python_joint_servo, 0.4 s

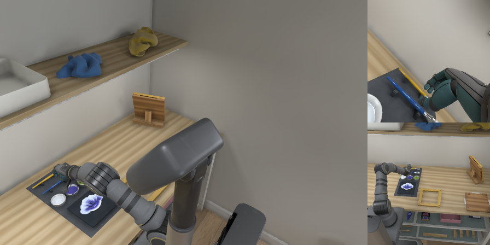R joints -15 55 -28 90 -26 -29 43, 683 -40 70, 44 0 -90, 90 -1 44, 18, tips 13 25 104, 17 55 104, 4 56 105. Torso joints 546. Base. Camera -180 433 1049, 38 -72 -58, -84 -53 10
arm.servo_j([-0.259, 0.952, -0.495, 1.566, -0.445, -0.498, 0.746])
arm.gripper.move(0.018)
arm.move_thumb(0.013, 0.025, 0.104)
arm.move_index(0.017, 0.055, 0.104)
arm.move_middle(0.004, 0.056, 0.105)
torso.move(0.546)
base.move(0.000, 0.000, 0.000)

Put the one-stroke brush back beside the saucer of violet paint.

arm.servo_j([-0.309, 1.006, -0.545, 1.603, -0.283, -0.619, 0.654])
arm.gripper.move(0.022)
arm.move_thumb(0.013, 0.022, 0.105)
arm.move_index(0.017, 0.057, 0.105)
arm.move_middle(0.004, 0.057, 0.105)
